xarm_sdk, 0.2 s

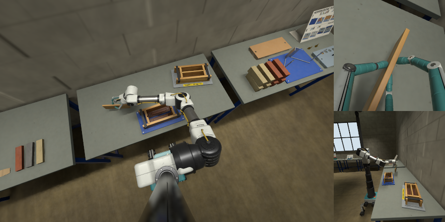R 594 278 94, 14 66 -74, 98 -21 0, 22, tips 0 -9 199, 20 10 199, -19 10 200. Base. Camera 31 -19 1155, 34 -10 -93, -28 -96 0
arm.set_servo_cartesian([594.3, 277.7, 94.1, -179.9, -42.1, 77.7])
arm.set_gripper_position(109)
arm.move_thumb(0.0, -9.0, 199.5)
arm.move_index(19.7, 9.6, 199.2)
arm.move_middle(-19.4, 10.5, 199.5)
base.move(0.0, 0.0, 0.0)

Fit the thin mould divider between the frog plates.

arm.set_servo_cartesian([576.7, 243.9, 149.1, -182.5, -41.9, 80.9])
arm.set_gripper_position(37)
arm.move_thumb(0.0, 7.9, 193.2)
arm.move_index(15.8, -4.6, 195.8)
arm.move_middle(-16.6, -2.8, 196.7)
base.move(0.0, 0.2, 0.0)
